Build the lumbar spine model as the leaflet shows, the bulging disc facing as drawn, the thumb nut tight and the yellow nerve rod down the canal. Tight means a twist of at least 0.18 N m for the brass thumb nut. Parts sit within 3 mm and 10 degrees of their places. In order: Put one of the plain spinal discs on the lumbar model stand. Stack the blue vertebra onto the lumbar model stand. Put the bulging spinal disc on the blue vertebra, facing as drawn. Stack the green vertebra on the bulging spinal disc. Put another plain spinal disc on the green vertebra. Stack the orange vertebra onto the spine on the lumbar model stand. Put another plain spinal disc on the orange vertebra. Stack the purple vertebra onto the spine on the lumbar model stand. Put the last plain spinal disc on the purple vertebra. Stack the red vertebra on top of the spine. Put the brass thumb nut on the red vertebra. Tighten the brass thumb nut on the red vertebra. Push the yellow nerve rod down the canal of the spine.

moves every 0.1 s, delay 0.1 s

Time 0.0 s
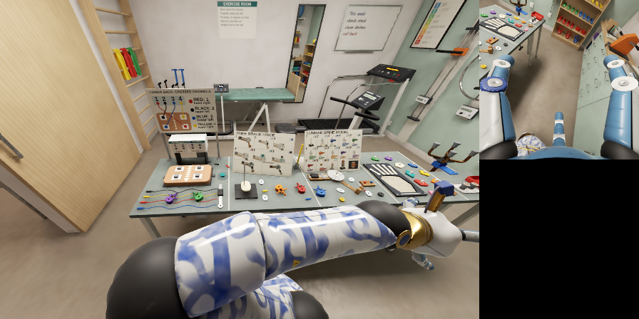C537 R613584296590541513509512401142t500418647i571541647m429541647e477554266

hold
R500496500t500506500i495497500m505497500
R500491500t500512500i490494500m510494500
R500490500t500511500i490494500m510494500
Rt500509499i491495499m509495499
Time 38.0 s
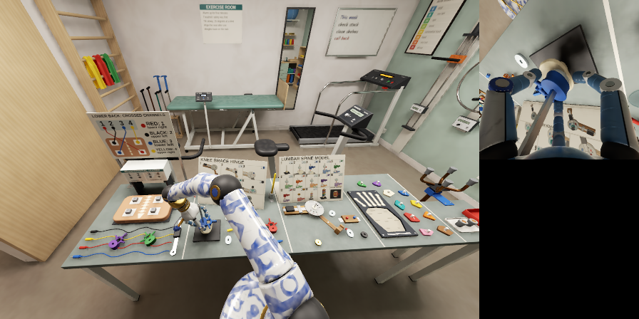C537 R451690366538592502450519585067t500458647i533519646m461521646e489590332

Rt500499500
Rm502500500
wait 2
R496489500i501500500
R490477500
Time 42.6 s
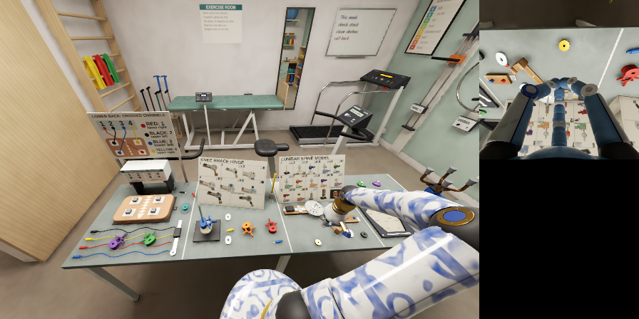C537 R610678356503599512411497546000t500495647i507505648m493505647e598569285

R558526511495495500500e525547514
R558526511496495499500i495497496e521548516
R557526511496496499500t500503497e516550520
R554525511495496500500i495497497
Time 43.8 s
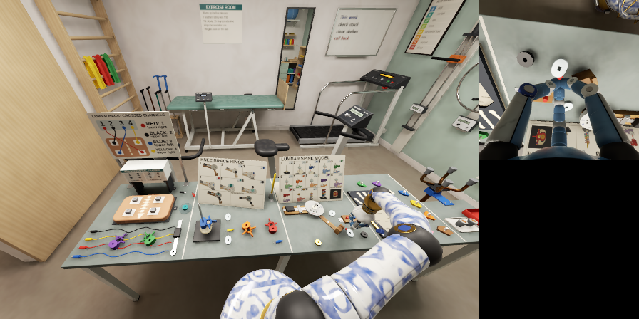C537 R650697362500600500407500537000t500494646i507505647m492505646e608604299

R501521497i496498498
R500519497
R500514498
R500509500
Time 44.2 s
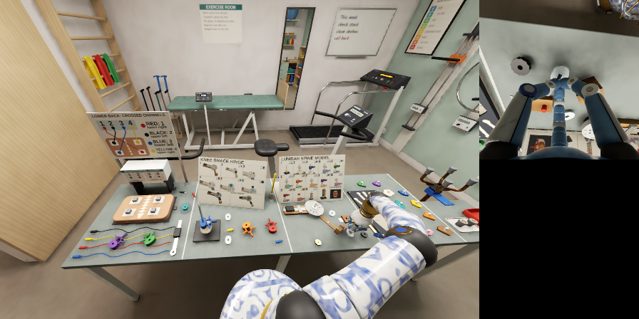C537 R650705361500600500407500537000t500494646i507505647m492505646e608608300

R500506500
R500505499
R500503494
R500503490t500505498i495497497m506497497
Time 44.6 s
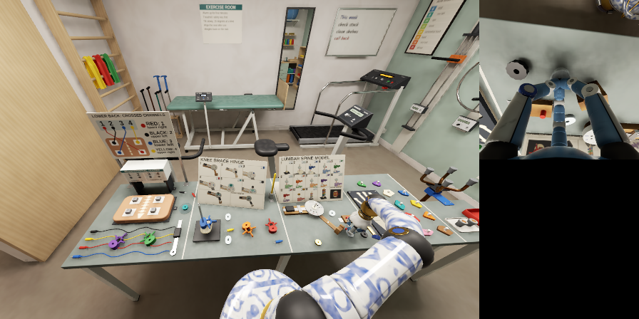C537 R650707361500600500407500537000t500494646i506505646m492505646e609609300

R500503487t500508496i491494494m510494494
R500503486t500509495i489492493m512493493
R500503485
R500502486t500509496e505498487
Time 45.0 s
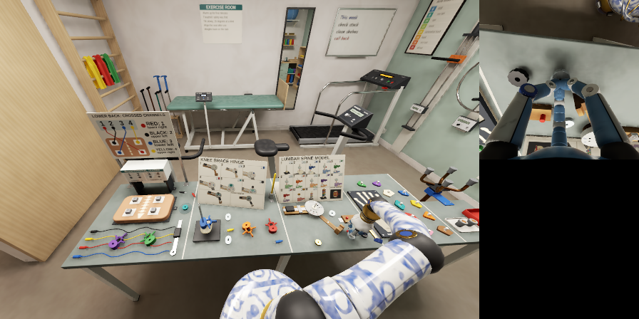C537 R650707356500600500407500536000t500495646i505505646m493505646e610606295

Re503500491
R500503496
R499503499t500509496
Ri489491493
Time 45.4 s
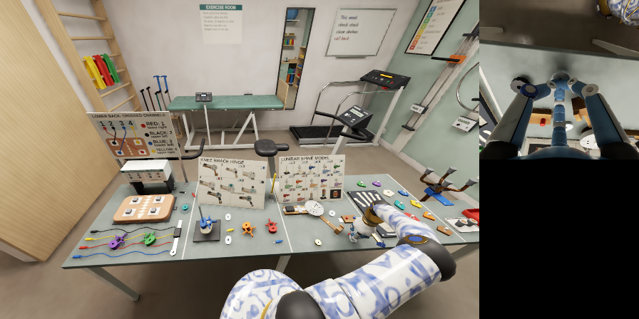C537 R650707353500600500407500537000t500496646i505506646m493505646e611606293

R499501499
R499494499
R500485499500499500500i489491493
R503478499501497499500t500498498i499497497m501498497
R507476498501494498500t500482501i517508501m483509501
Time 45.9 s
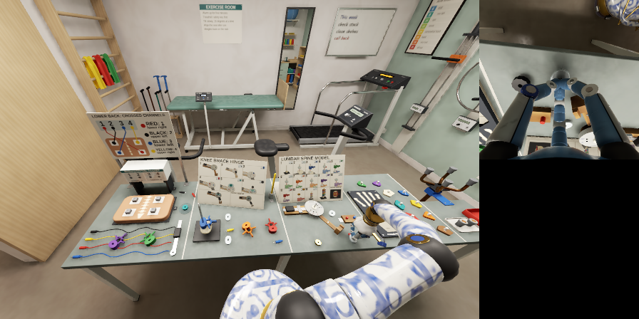C537 R650703353500600500407500536000t500495647i506505647m493505646e611602291

R510480497500492500500t500466501i529515501m471516501
R511485498499491502500t500471501i529516501m473516501
R508492498499494502500t500479499
hold
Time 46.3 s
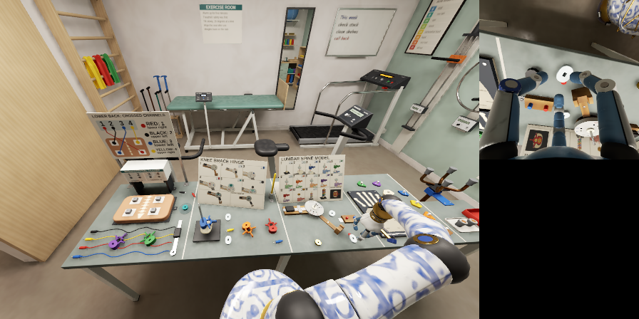C537 R654696352500600501403500526052t500466648i529517648m470517647e611601290

Rm497502500
hold
R500502501
R500510501500501500500
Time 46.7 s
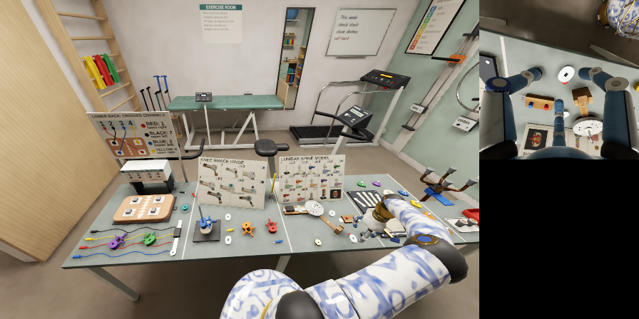C537 R654695352499600500403499524070t500457647i537521647m463521647e611601291

R500519501500502500500
R499522501500502500500
R499521502500502499500
R500517501
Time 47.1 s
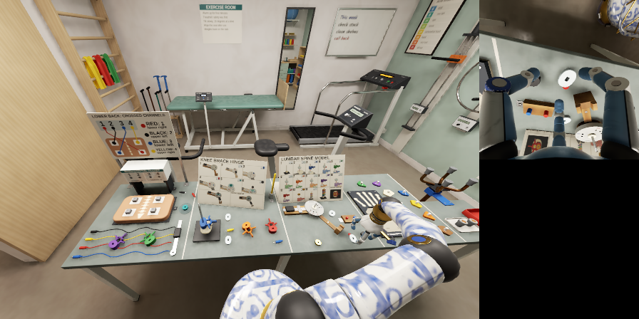C537 R654703352499600500404499526070t500457647i538521647m463521647e611606293

R500514500500501500500
R500511500
R500511500
R500507500
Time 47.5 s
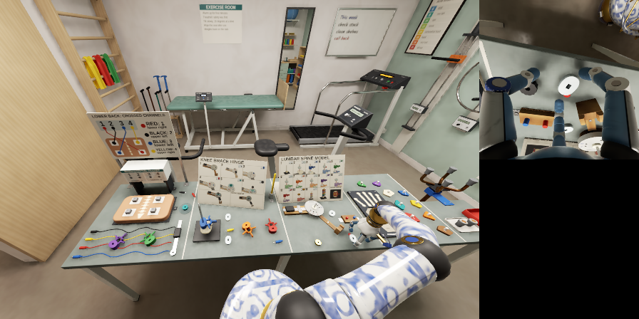C537 R654708352499600500404499528070t500457647i538521647m463521647e611609294

hold
hold
Rt500503500i498499500m502498500
Rt500508500i493496500m507496500
Rt500512500i490494500m510494500
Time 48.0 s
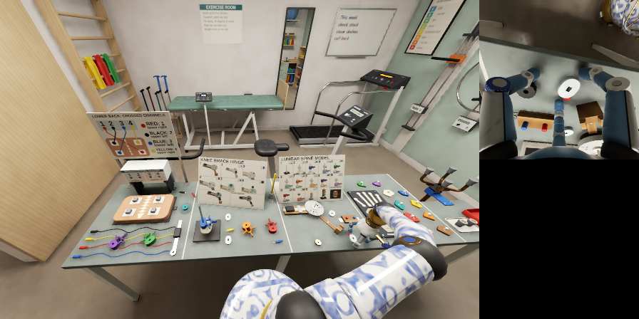C537 R654709352499600500404499528066t500460647i537521646m465520647e611610294

Rt500512500i490494500m511494500
Rt500512500i490494500m511494500
Rt500512500i500501500m500500499
Rt500501499i496499499m504498498
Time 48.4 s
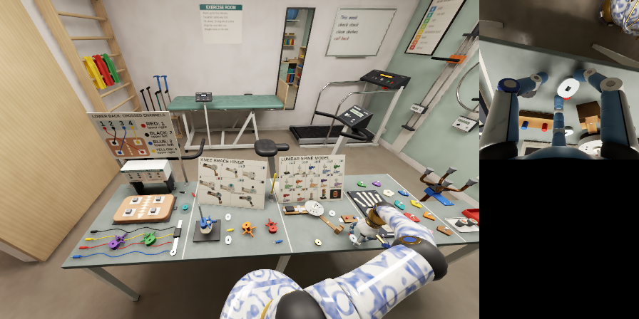C537 R654709353499600500404499528046t500473647i531516647m472515648e611610294

Rt500500498i491496498m509496497
Rt500501497i488494496m513494495
Ri488494497m512495496
hold
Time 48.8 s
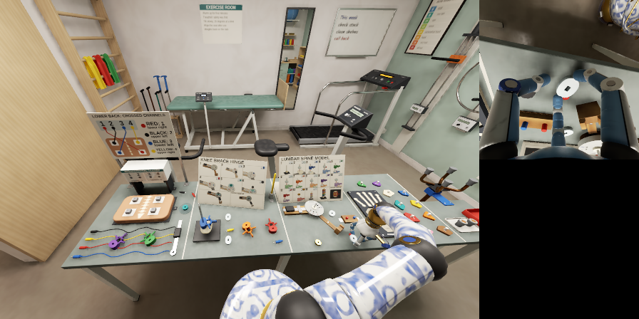C537 R654710352499600500404499528041t500477644i530515646m474511646e611610294

Rt500501500
hold
hold
R500489500
R499477500e501486493
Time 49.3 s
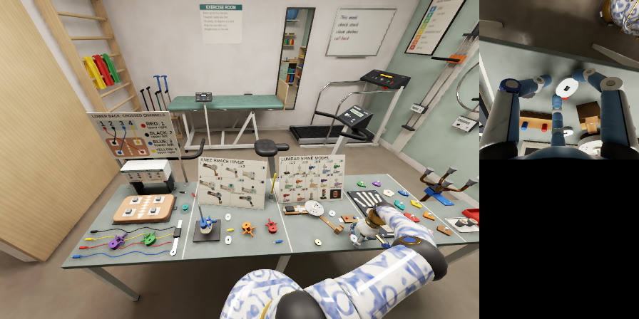C537 R654709352499600500404499528040t500478644i530515646m474511645e611609294

R493470500501503499500
R484469500502506499500
R468471501505512498500
R454474500507518497500
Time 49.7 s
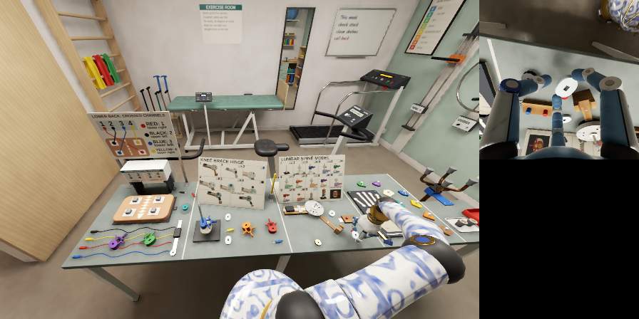C537 R650697353501600502406501534040t500478644i530513646m473510645e610595288

R445475499508522498500
R443476499508523499500e476447491
R442476500509523500500e471450496
R442476500509523501500e465451502
